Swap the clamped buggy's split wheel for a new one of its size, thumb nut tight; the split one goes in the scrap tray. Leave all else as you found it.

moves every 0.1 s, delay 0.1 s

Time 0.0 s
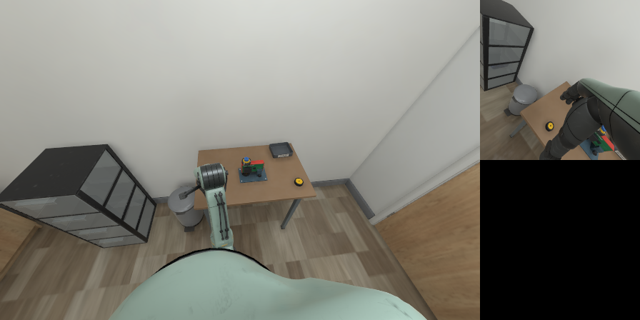C547 R460656347500600500455500590115t519487648i527625649m505626650r484626645e488668272 E474548

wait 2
Ri501500500m501500500r500488501
Ri502500500m502500500r500451492
Ri503500500m502500500r502430465
Rm502500500r503440438
Rr504472444
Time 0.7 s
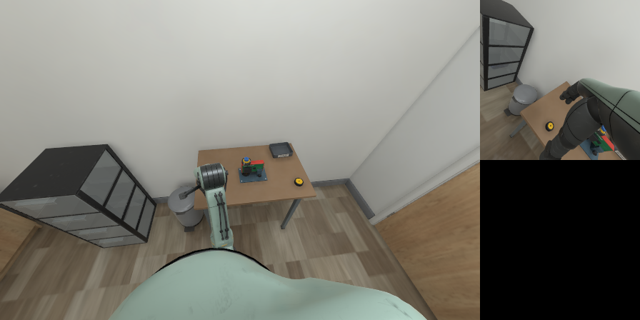C547 R460656347500600500456500590115t519487648i529625649m507626650r483577636e488668272 E474548

Rr501494469
hold
Ri500499500
R503498505501503501500t500504501i500494501m500496500
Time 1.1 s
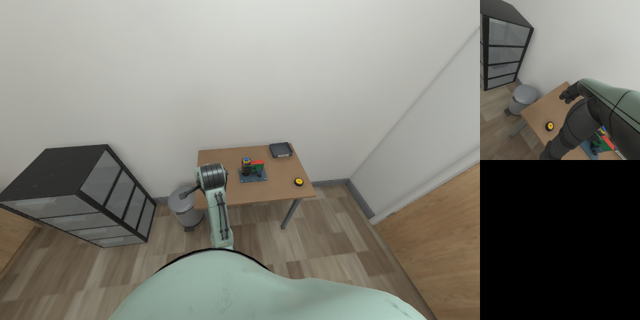C547 R460656347500600500456500590115t519487647i530625649m508626650r487549581e488668272 E474548

R509496512501507501500t500507501i500491501m500493500
R515494521502513502500t500510501i500489500m500490500
R521493529504520504500t500510500i500489500m500489500
R522494531506525505500t500510500i500490500m500489500
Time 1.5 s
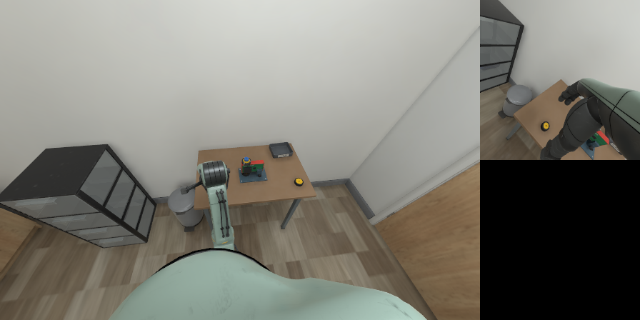C547 R462655351499600502463498593107t520492649i530617650m508620650r486548580e488667275 E474548

R521494530506527505500t500510500i500490500m500489500
R520496528506528504500t500511500i500489500m500489500
R519498527507528504500t500512500i500489500m500489500
R519499526507528505500t500511500i500489500m500489500
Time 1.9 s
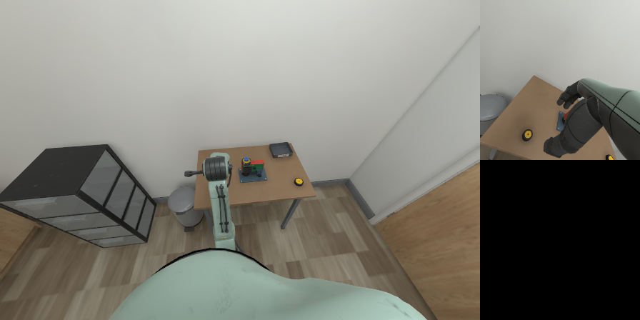C547 R472652366493599512506489599077t520507649i530602650m508605650r486548580e488666277 E474548

R518499525506528505500t500510500i500489500m500489500
R517500525506528504500t500510500i500495500m500489500
R517501527507528504500t500509500i500495500m500495500
R518502527506528504500t500502500m500495500
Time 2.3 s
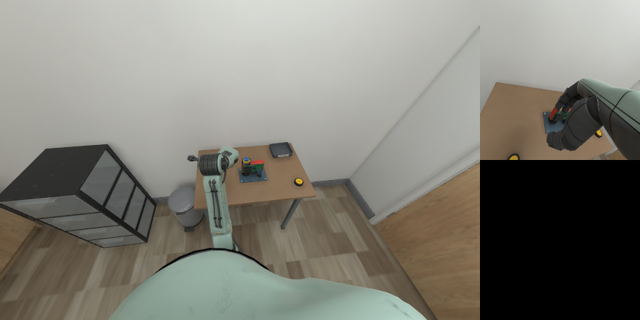C547 R480651378492597524547483587051t520520649i530589650m508591650r486548580e486665280 E474548

R519503528506528504500t500503500
R520505530506528504500t500504499i500497499m500497499r500500499
R521507532506526504500t501519496i500490498m500491497r500500497
R518508528505520503500t500501500i501500500m501500500r500500499
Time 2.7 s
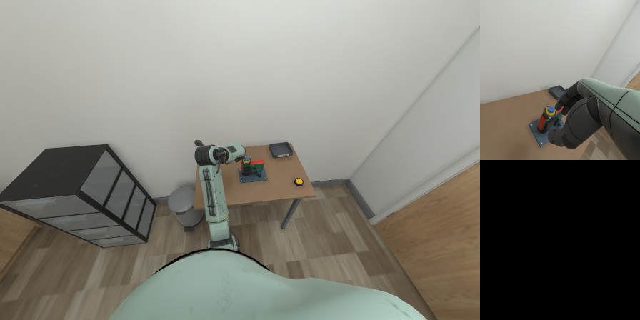C547 R489653391497594534579481558042t520525649i530586650m508586650r486548580e484662288 E474548

R514509520503514502500t500507499i500497500m500496500r500500499
R508507511502508501500t499491502i500505501m500504502r500500502
R503502504
Rr500500501
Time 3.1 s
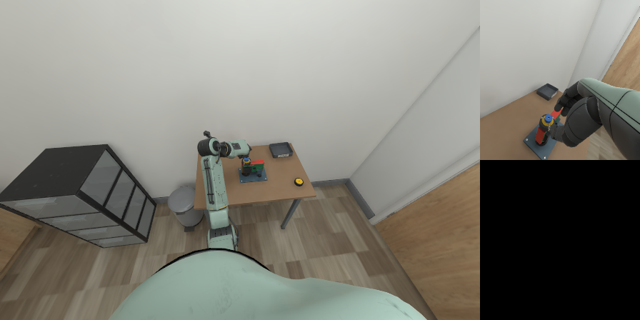C548 R495656401502592539591483538030t520533648i530582649m508582649r486548579e483658294 E474548

hold
Rt500501500i500499500
R502502503499502501500t500501500i500499500
R505505506497505501500
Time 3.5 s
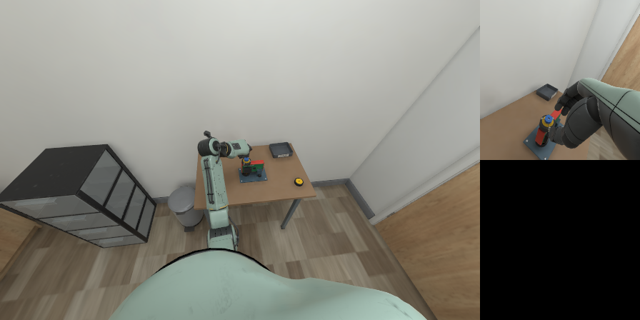C547 R495656401502592539591482537039t519527649i530585650m508585650r486548580e483658294 E474548

R508507509495509502500
R510508512494512503500
R511509512493514504500
R510509511492515504500
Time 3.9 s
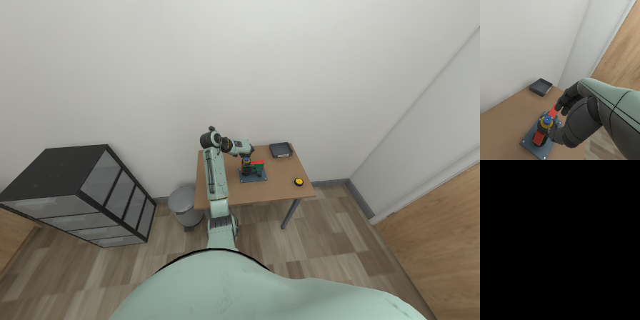C547 R499659405504595532596487526038t519528649i530584650m508585650r486548580e483653302 E474548

R509508510492515504500
R508508510492515504500
R508510509492515505500
R509510509492515505500
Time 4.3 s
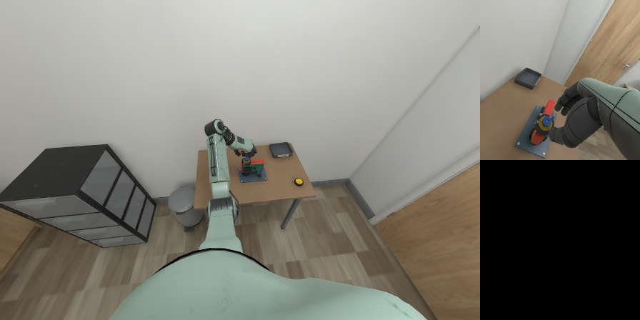C547 R503664410503598518600496501038t519528649i530584650m508585650r486548580e483643314 E474548

R508511508492514504500
R506512507493514504500
R505514505493513503500
R504516504494511503500
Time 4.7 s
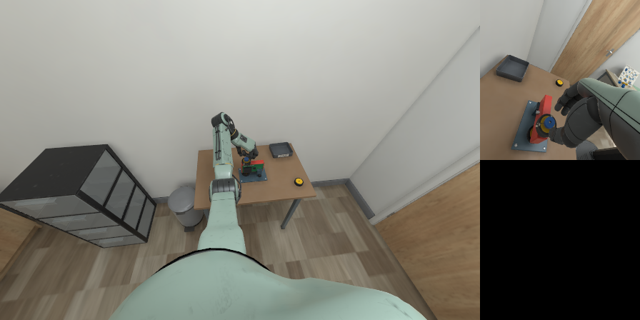C548 R506670412500600506598502479038t519528649i530584650m508585650r486548580e484629326 E474548

R502517502496507502500
R501516501498503501500
R500511500
R500505500
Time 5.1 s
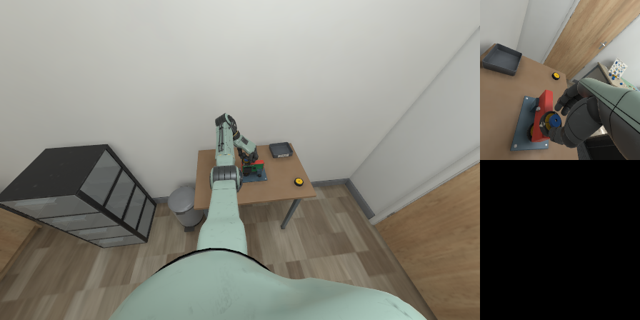C548 R507677413498600500595502470038t519528649i530584650m508585650r486548580e485619332 E474548

hold
hold
Rt500503500i500497500m500496500
Rt500505500i500496500m500495500
Ri500495500m500495500
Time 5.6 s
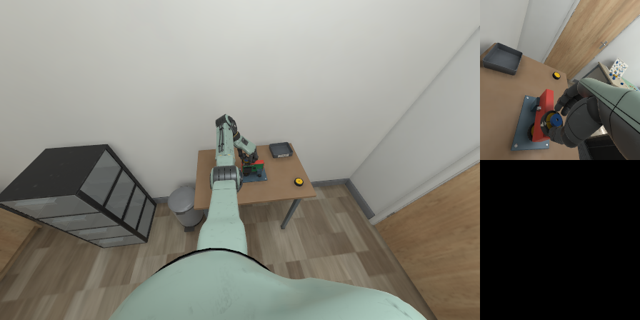C547 R507678413498600501595502470035t519529649i530583650m508583650r486548580e486619332 E474548

Rt500504500i500495500m500494500
Rt500504500i500495500m500495500
Rt500504500i500495500m500494500
Rt500499500i500495500m500494500
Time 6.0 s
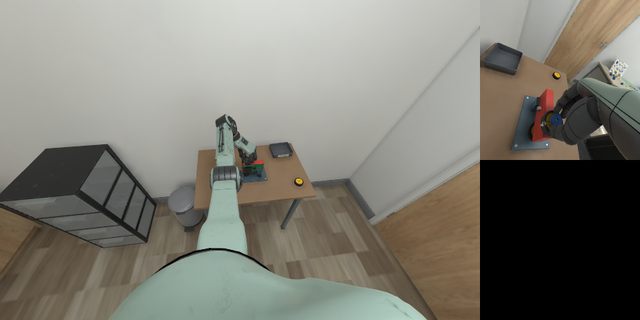C547 R507678413498600501595502470024t519533649i530577650m508576650r486548580e486619332 E474548

Ri500495500m500494500
Ri500501500m500494500
Ri500501500m500494500
Rt501508499i500495499m500497499
Rt502521494i499488497m499492495r500500497
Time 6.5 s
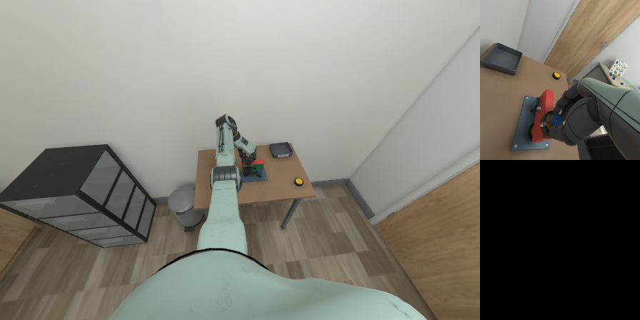C547 R507678413498600501595502470022t519532649i531575650m508570651r486548580e485619332 E474548

Rt503531489i498484494m499487492r500500496
hold
Rt503529490i497484495m499487494r500500497
Rt503530490i496484495r500500497
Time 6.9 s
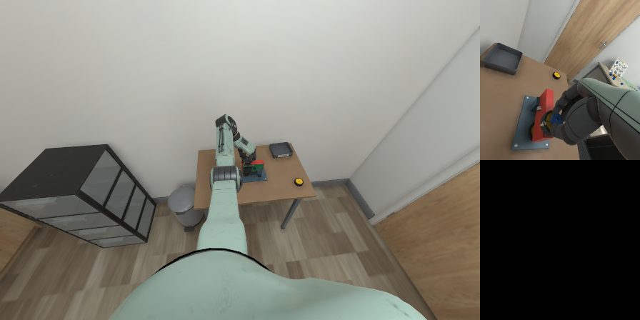C548 R507678413498600500595502470016t520536648i532573650m508569649r486548576e486619332 E474548

Rt503530489m499486493r500500497
Rt504531489i496483494r500501497
Rt504532488i497482493r500501497
R500500499500498500500t505536486i497480492m500484492r500501497
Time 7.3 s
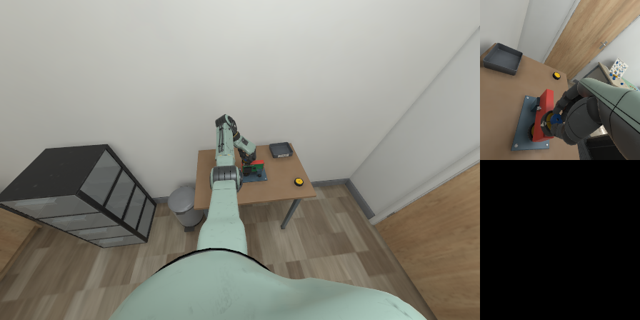C548 R507678413498600501595502470016t519536648i530573650m507568650r486549573e485619332 E474548

R500500499500493500500t505540483i497478491m500482490r500501497
R500500499500490500500r500501497
R500500499500489500500r500501498
R501500500500488501500r500502499
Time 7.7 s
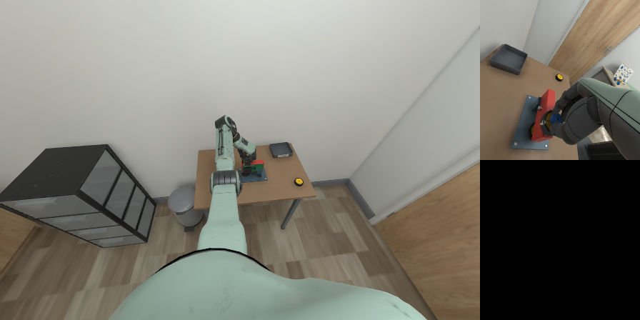C547 R507678413498600500598502479015t521536648i532572650m508568649r486550569e485624330 E474548

R501500500500488501500
R501500500500488500500
R501500501500488500500t499539483m498485492
R500500501501487500500
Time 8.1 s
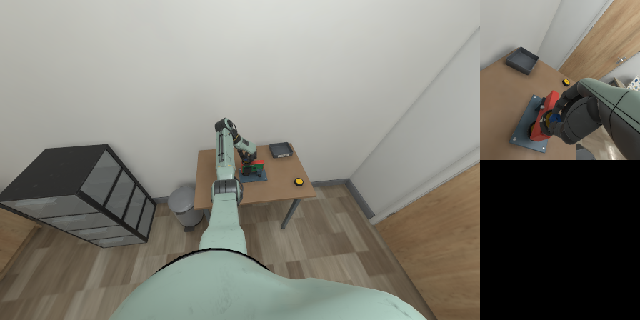C547 R507678413497600500600503497014t525536648i532572650m508566649r486552568e486631325 E474548

R501500501501487500500t496539483
R501499500500488500500
R501499499500488500500
R501500500500488500500
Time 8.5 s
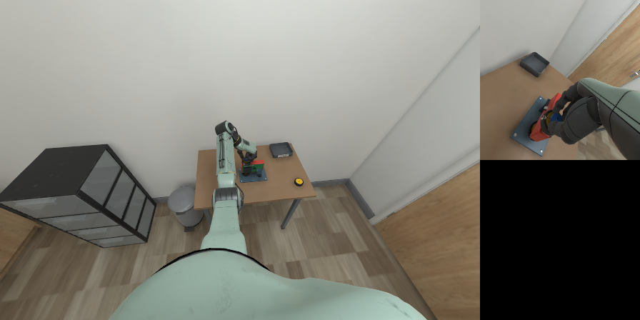C548 R507678413497600500599503515013t526537648i532573650m505564648r486552568e487637320 E474548

R501500499500487500500t494538483i495477490
R501499499500487500500
R501500499500488500500
R501500499500490500500t493538484
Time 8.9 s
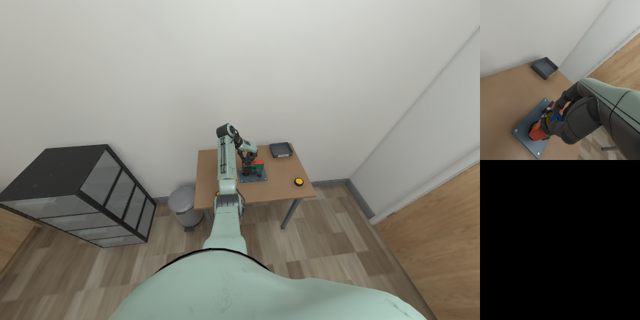C548 R507678413498600499594502533013t525537648i533572650m505565648r486552568e488641316 E474548

hold
hold
R502500498t499537484i494479491m501483491
hold
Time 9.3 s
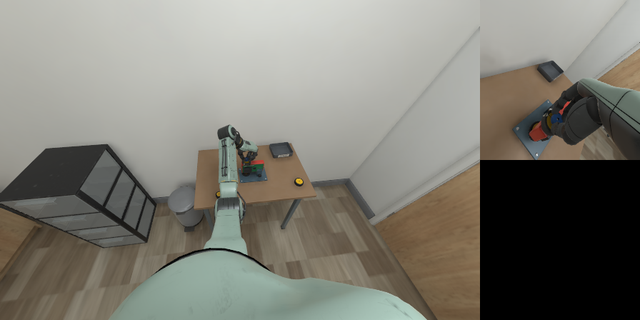C548 R507678413498600499591502541013t518537648i533571650m505568649r486552568e489643314 E474548

R500499499500500500500
Rt501537484m502482490
hold
R501499498
